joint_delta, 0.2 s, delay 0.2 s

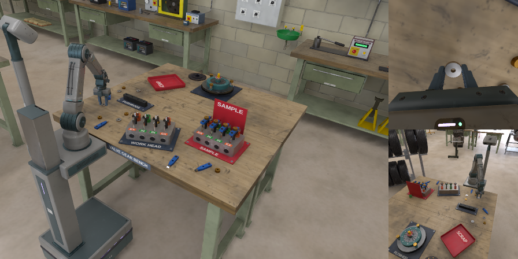R joints -22 21 5 117 -3 42 5, 448 191 1021, -1 -1 -100, 40 -92 0, 35. Torso joints 589. Base. Camera -781 -1297 2050, 72 42 -55, 54 -84 6

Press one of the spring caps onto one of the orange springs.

R601425479523515552368487 B500500500
